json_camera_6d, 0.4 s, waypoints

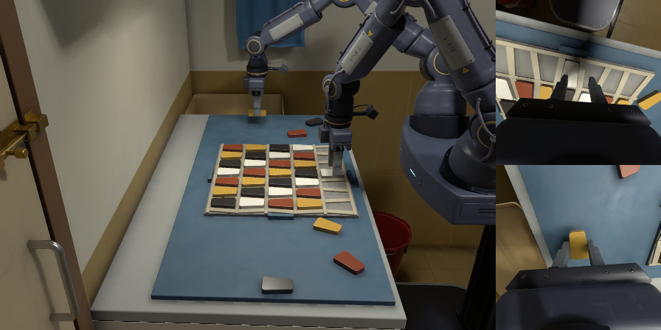R 32 -186 1566, 2 88 48, -9 47 -88, 35. L 227 3 1218, 2 88 48, 7 48 -87, 40. Base. Camera 650, -2 -88 -48
{"right": {"position": [0.032, -0.186, 1.566], "rotation": [0.996, 0.030, -0.089, -0.093, 0.475, -0.875], "gripper": 0.035}, "left": {"position": [0.227, 0.003, 1.218], "rotation": [0.997, -0.051, 0.054, 0.072, 0.480, -0.874], "gripper": 0.040}, "base": [0.000, 0.000, 0.000]}

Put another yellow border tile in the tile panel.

{"right": {"position": [0.096, -0.150, 1.484], "rotation": [0.997, 0.028, -0.077, -0.081, 0.479, -0.874], "gripper": 0.000}, "left": {"position": [0.220, 0.050, 1.121], "rotation": [0.721, -0.345, 0.601, 0.692, 0.337, -0.638], "gripper": 0.048}, "base": [0.000, 0.000, 0.000]}
